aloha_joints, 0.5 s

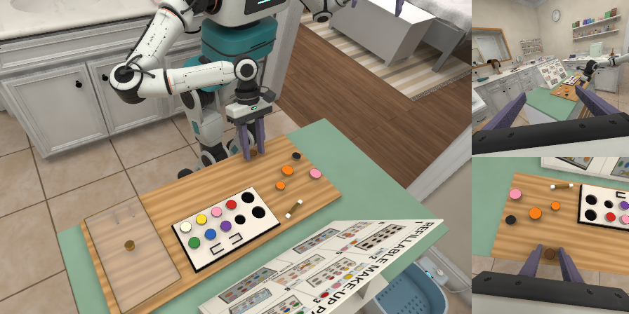R joints 35 63 -43 133 -132 92 66, 424 -287 33, 39 -7 -92, -18 -98 0, 42. L joints 5 50 38 125 -62 76 -29, 393 249 338, 49 -85 -19, -87 -49 -2, 128. Torso joints 364. Base. Camera 765 -779 706, -41 50 -76, 68 72 10
[0.080, 0.875, 0.656, 2.180, -1.083, 1.330, -0.504, 1.00, 0.603, 1.091, -0.756, 2.314, -2.307, 1.602, 1.153, 0.33, 0.364, 0.000, 0.000, 0.000]

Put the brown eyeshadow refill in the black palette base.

[0.080, 0.875, 0.656, 2.180, -1.083, 1.330, -0.504, 1.00, 0.605, 1.091, -0.755, 2.315, -2.305, 1.604, 1.153, 0.00, 0.365, 0.000, 0.000, 0.000]
